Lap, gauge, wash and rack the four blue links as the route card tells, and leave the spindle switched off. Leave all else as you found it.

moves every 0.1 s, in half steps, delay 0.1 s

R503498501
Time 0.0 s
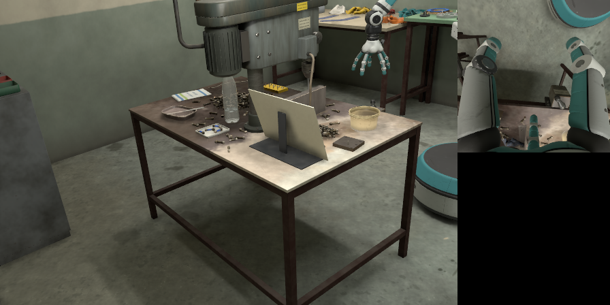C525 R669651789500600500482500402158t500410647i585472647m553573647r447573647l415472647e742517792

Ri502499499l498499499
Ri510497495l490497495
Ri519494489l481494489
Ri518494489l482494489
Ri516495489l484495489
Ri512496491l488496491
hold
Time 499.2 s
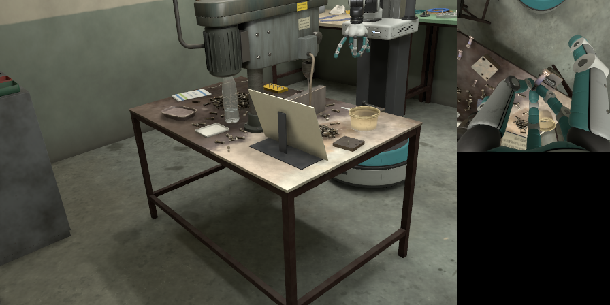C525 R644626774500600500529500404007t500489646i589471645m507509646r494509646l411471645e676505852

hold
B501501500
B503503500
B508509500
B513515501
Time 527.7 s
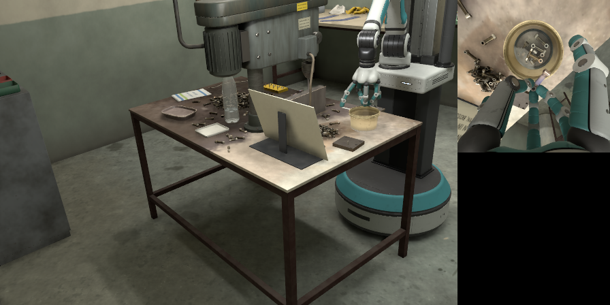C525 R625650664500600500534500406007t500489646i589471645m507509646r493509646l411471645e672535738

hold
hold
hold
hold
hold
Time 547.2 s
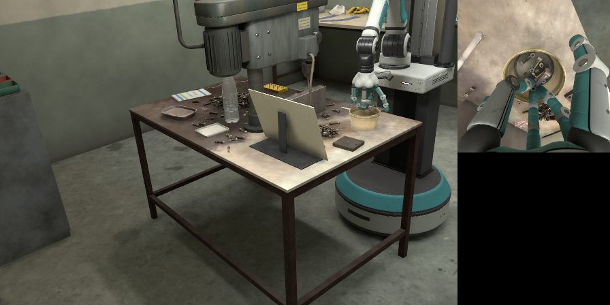C525 R628658675500600500417500444006t500489646i589471645m506509646r493509646l411471645e673534742

hold
hold
hold
hold
hold
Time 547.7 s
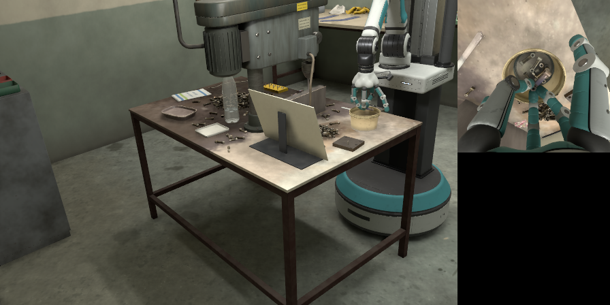C525 R628658675500600500417500444006t500489646i589471645m506509646r493509646l411471645e673534742

hold
hold
hold
hold
hold
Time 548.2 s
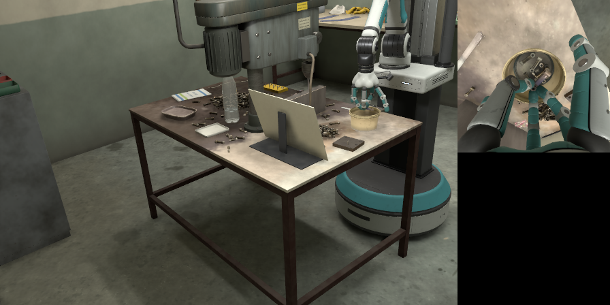C525 R628658675500600500417500444006t500489646i589471645m506509646r493509646l411471645e673534742

hold
hold
hold
hold
hold
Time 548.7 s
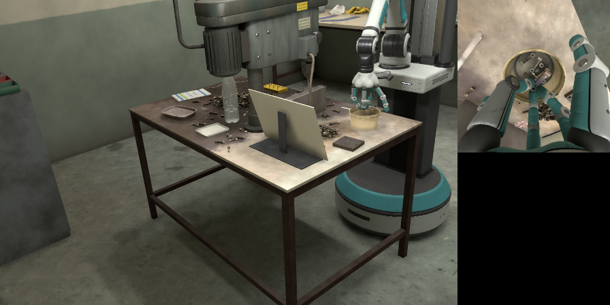C525 R628658675500600500417500444006t500489646i589471645m506509646r493509646l411471645e673534742

hold
hold
hold
hold
hold
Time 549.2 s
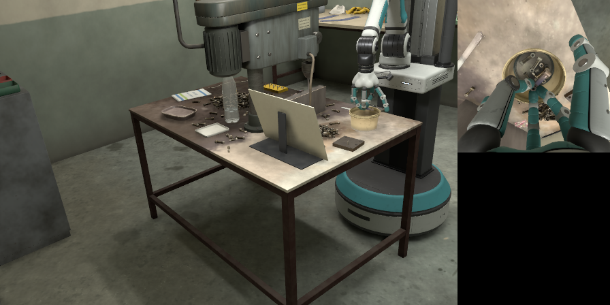C525 R628658675500600500417500444006t500489646i589471645m506509646r493509646l411471645e673534742

hold
hold
hold
hold
hold
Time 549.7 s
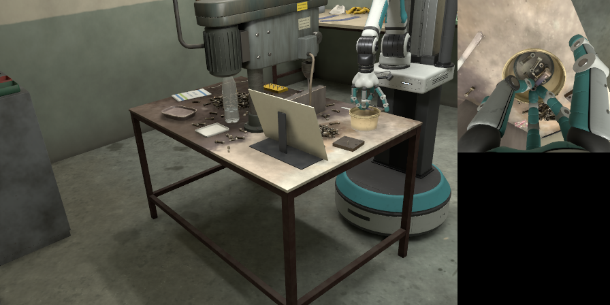C525 R628658675500600500417500444006t500489646i589471645m506509646r493509646l411471645e673534742

hold
hold
hold
hold
hold
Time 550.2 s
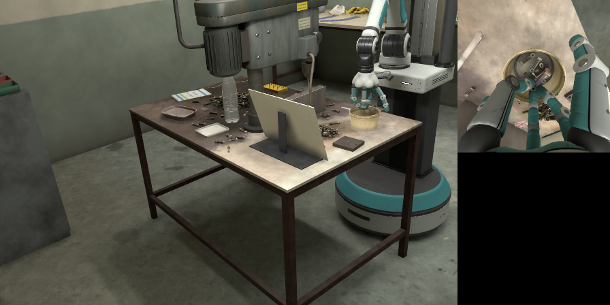C525 R628658675500600500417500444006t500489646i589471645m506509646r493509646l411471645e673534742

hold
hold
hold
hold
hold
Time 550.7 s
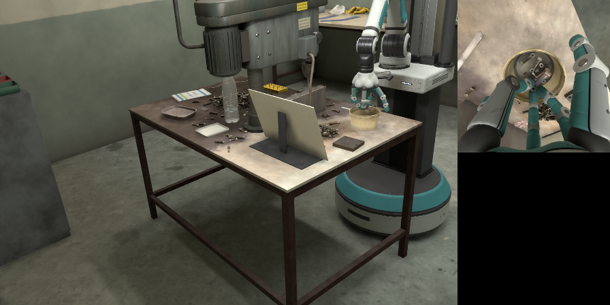C525 R628658675500600500417500444006t500489646i589471645m506509646r493509646l411471645e673534742

hold
hold
hold
hold
hold
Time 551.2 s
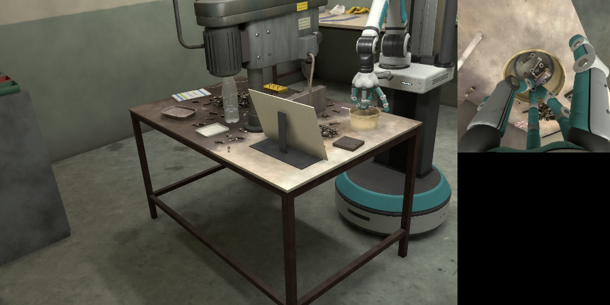C525 R628658675500600500417500444006t500489646i589471645m506509646r493509646l411471645e673534742

hold
hold
hold
hold
hold
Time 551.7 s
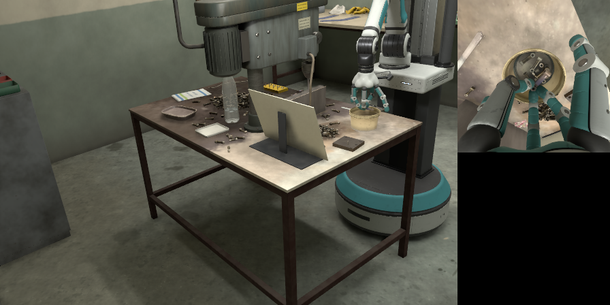C525 R628658675500600500417500444006t500489646i589471645m506509646r493509646l411471645e673534742

hold
hold
hold
hold
hold
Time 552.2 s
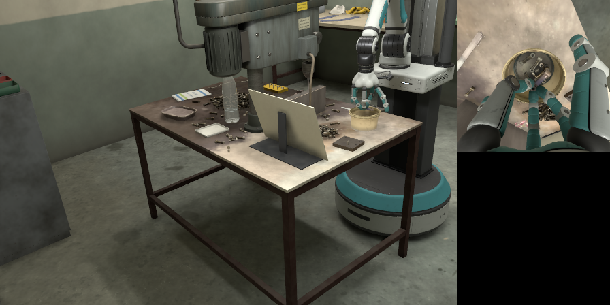C525 R628658675500600500417500444006t500489646i589471645m506509646r493509646l411471645e673534742

hold
hold
hold
hold
hold
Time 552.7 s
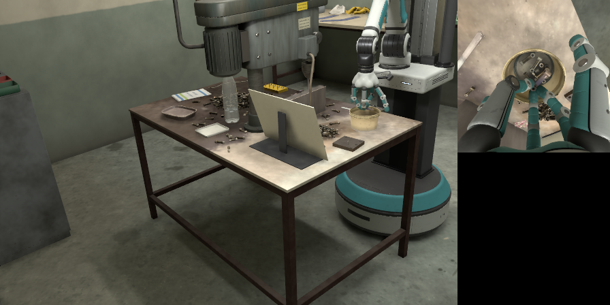C525 R628658675500600500417500444006t500489646i589471645m506509646r493509646l411471645e673534742

hold
hold
hold
hold
hold
